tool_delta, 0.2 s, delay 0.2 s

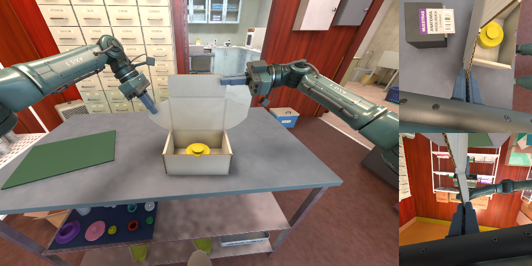R 76 118 458, -99 9 5, -3 29 -96, 3. L -162 224 474, 46 89 -1, -1 0 -100, 2. Base. Head 0 34. Camera 406, 0 56 83, 100 0 0

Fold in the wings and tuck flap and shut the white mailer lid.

R512531500506501436502 L500500500499500500503
